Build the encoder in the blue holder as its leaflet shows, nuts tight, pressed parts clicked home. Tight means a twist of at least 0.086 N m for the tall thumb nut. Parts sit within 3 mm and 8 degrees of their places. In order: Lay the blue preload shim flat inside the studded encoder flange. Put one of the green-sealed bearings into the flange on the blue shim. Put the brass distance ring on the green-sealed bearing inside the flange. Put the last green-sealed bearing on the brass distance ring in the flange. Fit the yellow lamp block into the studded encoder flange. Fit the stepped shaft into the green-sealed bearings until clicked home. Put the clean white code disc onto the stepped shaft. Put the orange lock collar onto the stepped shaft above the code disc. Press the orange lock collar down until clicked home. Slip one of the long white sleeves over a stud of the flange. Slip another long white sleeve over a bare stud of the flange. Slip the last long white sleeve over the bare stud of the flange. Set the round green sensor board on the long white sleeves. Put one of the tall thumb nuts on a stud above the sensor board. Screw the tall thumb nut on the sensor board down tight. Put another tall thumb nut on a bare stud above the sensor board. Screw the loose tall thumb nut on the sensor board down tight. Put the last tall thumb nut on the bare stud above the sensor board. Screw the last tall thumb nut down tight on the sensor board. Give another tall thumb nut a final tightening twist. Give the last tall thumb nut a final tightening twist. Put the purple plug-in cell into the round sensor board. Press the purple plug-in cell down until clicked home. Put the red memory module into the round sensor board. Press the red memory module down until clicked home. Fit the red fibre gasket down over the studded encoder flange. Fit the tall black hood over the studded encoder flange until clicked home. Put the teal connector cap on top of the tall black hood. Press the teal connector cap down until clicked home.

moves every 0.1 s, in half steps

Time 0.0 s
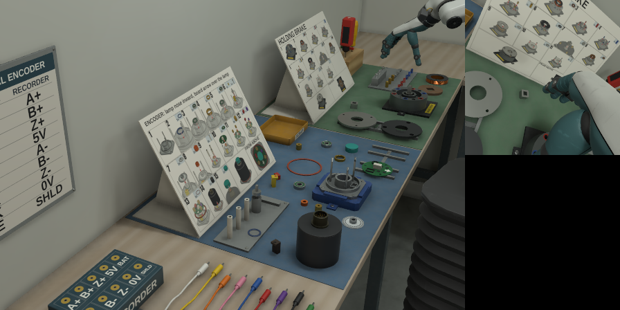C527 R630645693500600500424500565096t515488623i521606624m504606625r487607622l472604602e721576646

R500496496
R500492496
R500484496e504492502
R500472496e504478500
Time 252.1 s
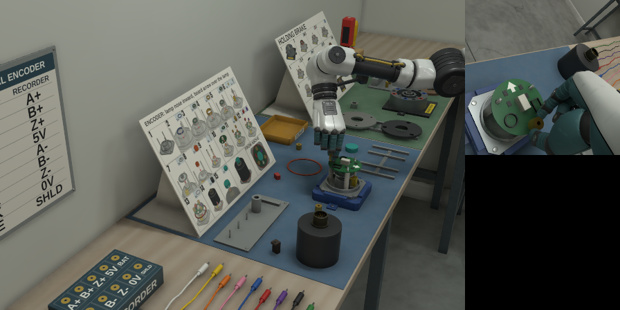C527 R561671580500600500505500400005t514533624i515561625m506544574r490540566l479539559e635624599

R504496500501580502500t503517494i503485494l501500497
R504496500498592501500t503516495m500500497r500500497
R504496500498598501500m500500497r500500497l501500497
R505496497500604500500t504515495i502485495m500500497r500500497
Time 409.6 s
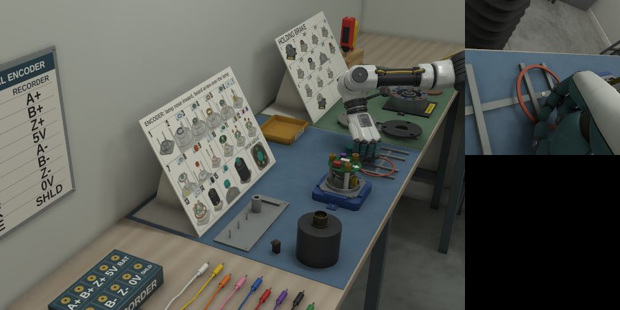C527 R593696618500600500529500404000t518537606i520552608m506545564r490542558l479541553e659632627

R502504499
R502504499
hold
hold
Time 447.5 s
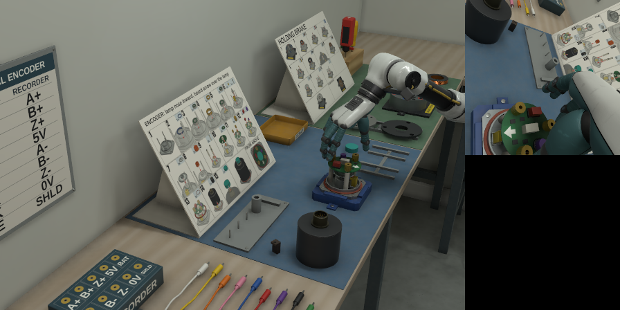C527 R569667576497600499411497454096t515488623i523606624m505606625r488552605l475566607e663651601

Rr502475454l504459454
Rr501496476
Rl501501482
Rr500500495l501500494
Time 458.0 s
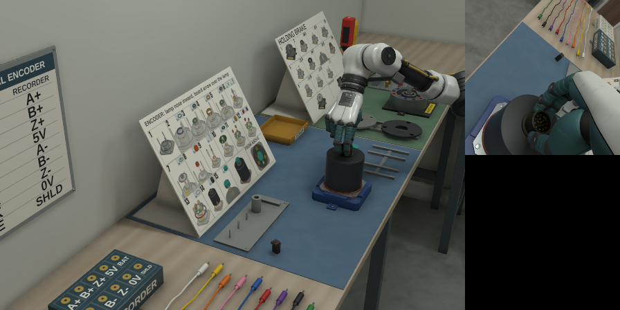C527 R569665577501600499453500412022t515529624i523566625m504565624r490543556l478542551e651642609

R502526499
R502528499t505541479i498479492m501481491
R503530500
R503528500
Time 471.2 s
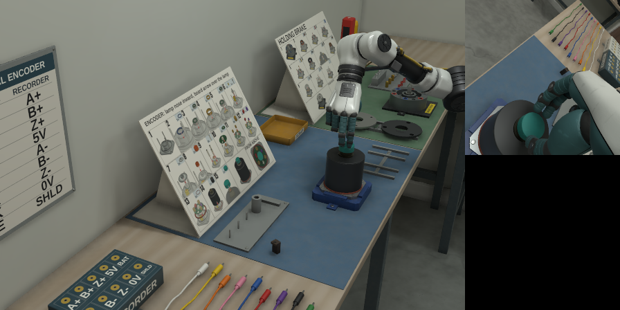C527 R569658577500600500468500405030t516524625i524568626m506568626r490540566l479539559e647639610

Rt499505500i500494500m500495500
Rt499505500i500494500m500494500
Rt500505500i500494500m500494500
Rt500505500i500494500m500494500
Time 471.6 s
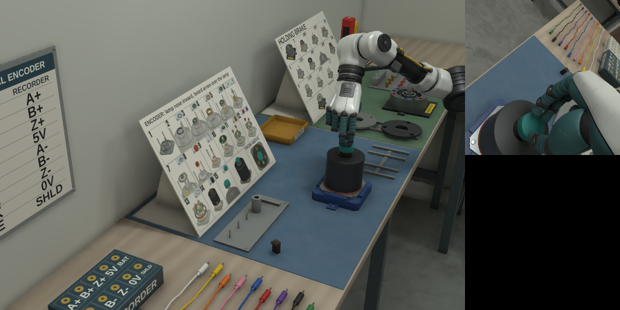C527 R569658576500600500468500405017t515529625i524561626m506561626r490540566l479539559e647639610

Rt500505500i500494500m500494500
Rt500505500i500494500m500494500
Rt500505500i500494500m500494500
Rt500505500m500495500
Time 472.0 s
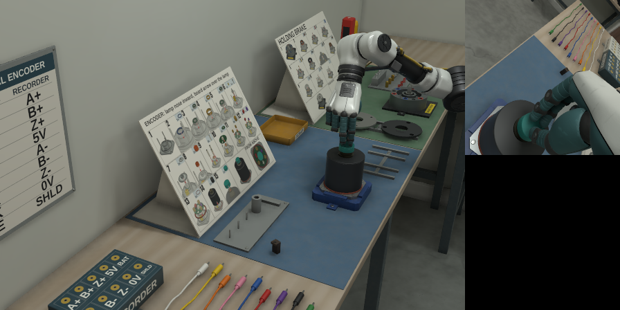C527 R569658576500600500468500405005t515535625i524554626m506555626r490540566l479539559e647639610

Rt500506499i500497499
R502498499t500506499
R502500499t500502499i500498499m500498499
R502502499t500505498i499496499m500496498r500500499l500501499
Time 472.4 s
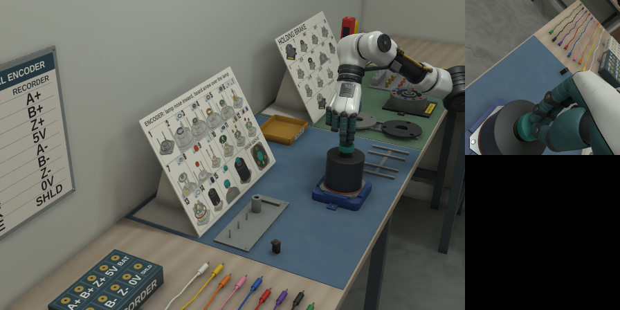C527 R569659577500600500468500405000t515540624i524551625m506551626r490540566l479539559e647639610

R502506499t501510496i498494498m499494497r500500497l500500498
R502510499t501510497l501500497
R503516500t501513496i498494498m499494497r500500497l501501497
R503520500m500495497r500500497
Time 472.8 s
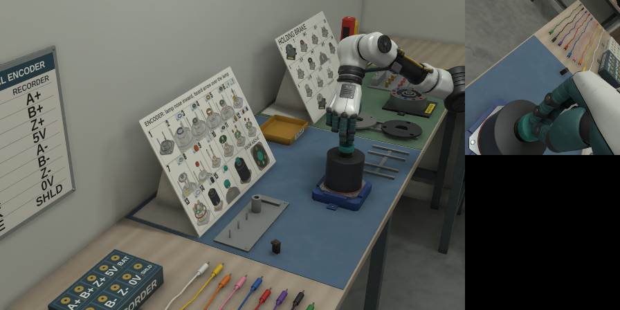C527 R569659576499600500468499405000t515541624i523549625m505549625r490540563l479539556e647639610

R501526502l500500498
R500528500t502512495r500500497l500500498
R500530500l500500498
R500532500
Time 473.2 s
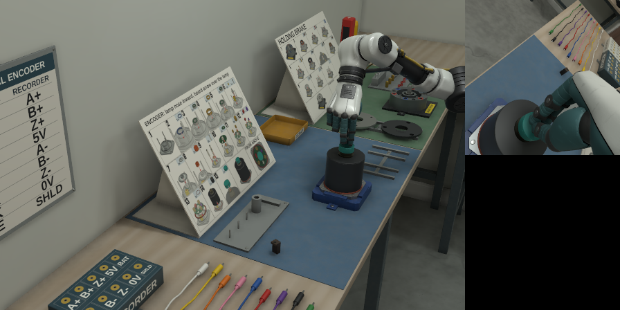C527 R569659576499600500468499405000t515542624i523549625m506549625r490540560l479540554e647639610

Rr500501498l500501498
R501528502
R501524502
R501516502r500501498l500501499
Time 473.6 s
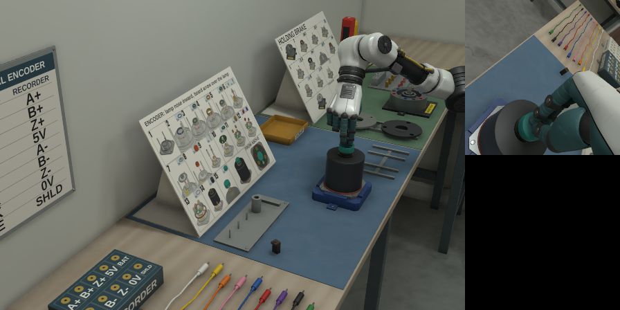C527 R569659576499600499468499405000t515542623i523548625m506549624r490541558l478541552e647639610

R501506502
R503494500
R502484499r500502499
R502472499i498494497
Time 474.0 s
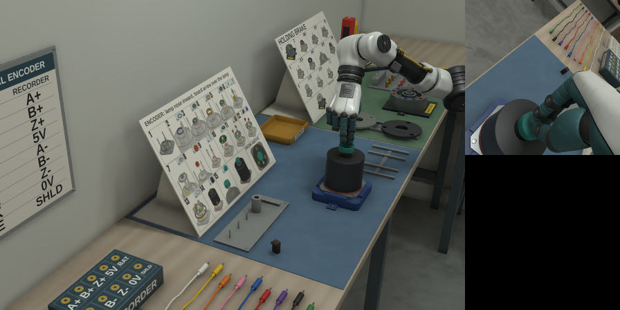C527 R569658577500600500468500405000t515542623i523549625m506549624r490542556l478542551e647638611

R503466497
R505468496
R503474497
R502482499
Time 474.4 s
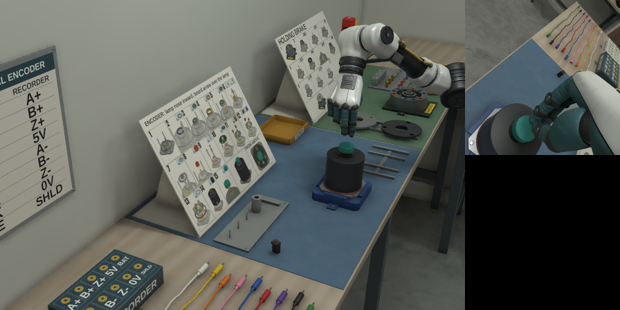C527 R569653577500600500468500405000t515542623i523549625m506549624r490543556l478542551e645637612

hold
R500496497t501509497i499496498m500497498r499500499l500501499
Rt501502500i500499500m500499500r499500500
Rt500501500m499500500r500499502l501499501
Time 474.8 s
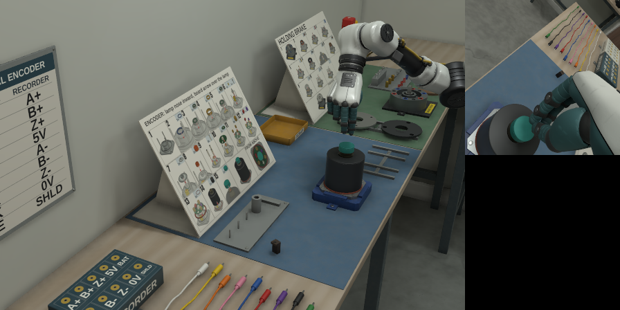C527 R569652577500600500468500405000t515542623i523550625m506549625r490543555l478542550e645636612

R503494497i500499500m499500500r500499502l500499501
R510484494t500496500i501505500m500506500r500500503l500499501
R519470489t500486501i501515501m501517501r500499504l501498505
R532452482t500479501i502520501m501523501r500498507l501498507
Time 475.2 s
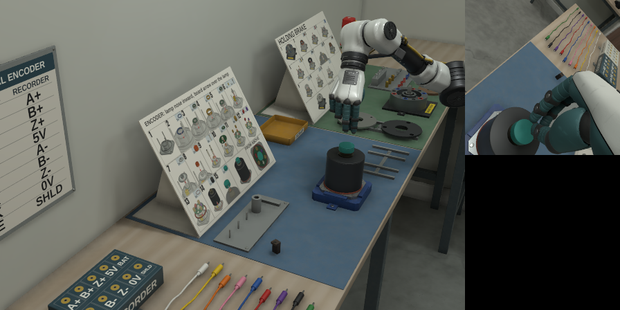C527 R571649576500600500468500405004t515537624i524555626m506556625r490542559l478540552e645636613

R543438476t500482500i500519500m500518500r500498506
R547432475r500499504l500500504
R544434475r500500502
R535446480m500501500r500500502
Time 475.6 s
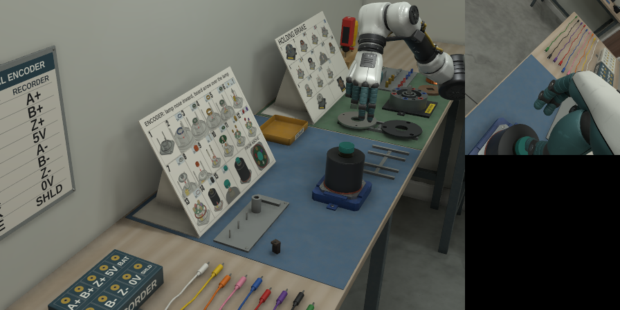C527 R579636571500600500468500405039t515520624i524574626m506574625r490540565l478539559e646632618

R522464486
R511482491
hold
hold
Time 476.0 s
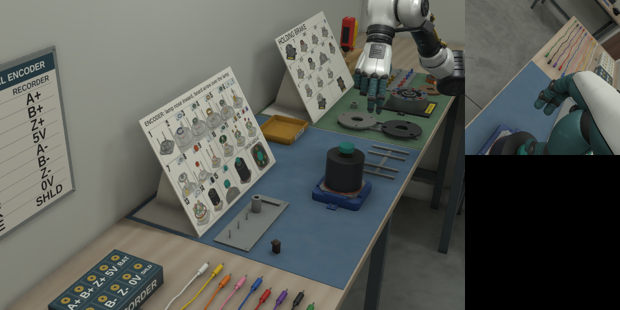C527 R582632570500600500468500405040t515519624i524574626m506574625r490540566l478539559e645631619

hold
hold
hold
hold
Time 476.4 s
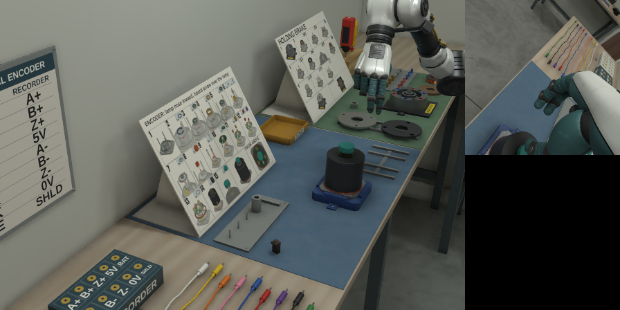C527 R582632570500600500468500405040t515519624i524574626m506574625r490540566l478539559e645631619

hold
hold
hold
hold
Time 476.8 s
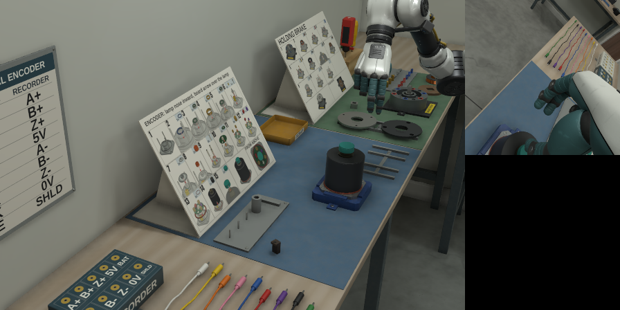C527 R582632570500600500468500405040t515519624i524574626m506574625r490540566l478539559e645631619

done
